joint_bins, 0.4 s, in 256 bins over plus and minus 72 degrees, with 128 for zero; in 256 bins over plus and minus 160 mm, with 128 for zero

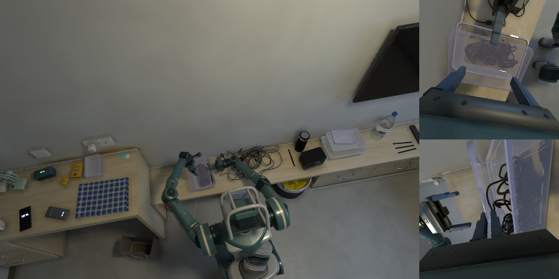R joints 49 7 -48 40 126 -61 -10, 580 55 106, 8 99 -14, -1 -14 -99, 9. L joints 100 24 -115 63 -61 70 117, 585 144 185, -2 -21 -98, -100 7 0, 100. Torso joints 116. Base. Camera -271 180 1998, 50 -10 -86, -31 -95 -7

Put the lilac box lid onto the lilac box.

126 131 130 129 128 125 127 0 128 128 128 128 128 128 128 231 128 128 128 128
